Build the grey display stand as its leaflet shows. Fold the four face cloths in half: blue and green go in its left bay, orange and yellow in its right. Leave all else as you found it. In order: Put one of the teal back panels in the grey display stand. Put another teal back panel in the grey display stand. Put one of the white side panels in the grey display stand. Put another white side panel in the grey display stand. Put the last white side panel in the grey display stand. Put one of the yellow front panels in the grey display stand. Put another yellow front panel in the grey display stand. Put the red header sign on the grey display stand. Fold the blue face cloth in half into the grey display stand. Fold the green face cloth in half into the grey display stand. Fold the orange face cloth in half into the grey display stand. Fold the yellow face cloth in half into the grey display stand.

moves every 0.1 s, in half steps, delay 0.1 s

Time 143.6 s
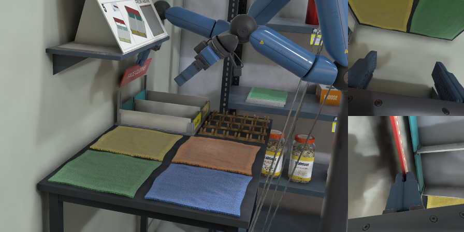C517 R470592716467594506591534476005e567549695 L511576593432571519473500404094e626562577

R500512500
R500510500
R501506502
R502504504
R500506504500500500500
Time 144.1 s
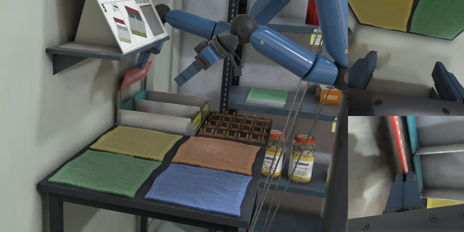C517 R470595716466594506591534476005e567549695 L511576593432570519473500404094e626562577

R499506503
R500506500503500501500
R499508498504502500500
hold
R497506499501500497506
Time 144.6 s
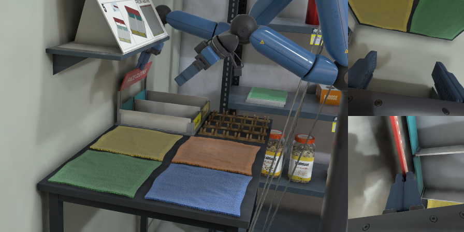C517 R471596716466594508590535476005e568550695 L511576593432570519473500404094e626562577

hold
hold
hold
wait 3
R497504499
R494504501
